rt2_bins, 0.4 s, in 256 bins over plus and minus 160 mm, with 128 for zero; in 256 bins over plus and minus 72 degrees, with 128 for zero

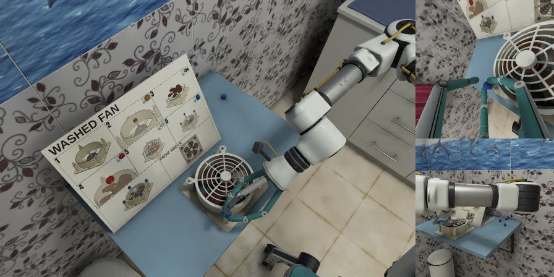R 424 38 80, 36 71 -61, -28 -54 -80, 20, tips 0 -22 200, 13 5 200, -12 5 200. Base. Camera 347 270 829, 28 -44 -85, -83 -56 2

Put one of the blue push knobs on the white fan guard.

0 128 128 127 128 128 128 248 128 128 128 130 128 128 127 128 128 128 128 128
